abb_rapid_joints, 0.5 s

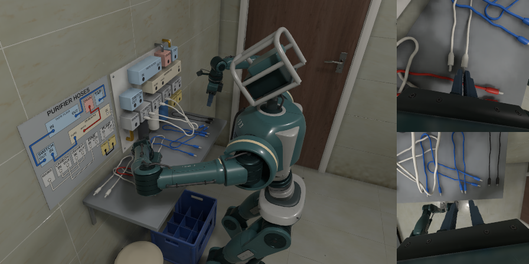R joints 140 75 -122 126 103 -89 40, 366 -311 1053, 17 2 -99, 15 -99 1, 28. L joints 88 34 -106 91 102 -44 -28, 513 49 870, 12 -50 -86, -98 -21 -1, 5. Torso joints 376. Base. Camera -62 955 1763, 30 -78 -56, -93 -37 1
T_ROB_R: MoveAbsJ [139.8,75.1,-122.1,126.0,102.6,-89.4,39.5], vmax, fine, tool0;
T_ROB_R: g_MoveTo 27.6;
T_ROB_L: MoveAbsJ [88.1,33.5,-105.9,90.7,102.1,-44.5,-27.7], vmax, fine, tool0;
T_ROB_L: g_MoveTo 4.8;
Set_torso [376.1];
Set_base [0.0,0.0,0.0];

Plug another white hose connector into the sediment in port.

T_ROB_L: MoveAbsJ [88.4,33.8,-105.8,91.5,102.0,-44.7,-27.1], vmax, fine, tool0;
T_ROB_L: g_MoveTo 0.0;
Set_base [-0.1,0.1,0.0];
